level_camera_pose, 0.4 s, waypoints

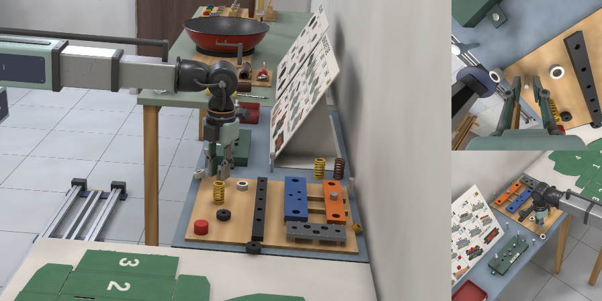R 9 646 1387, 0 100 0, 82 0 -57, 23. Camera 1487, 2 39 92, 100 -4 0
R502662597500600500582500443023

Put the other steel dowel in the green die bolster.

R502662597501600500582500443000
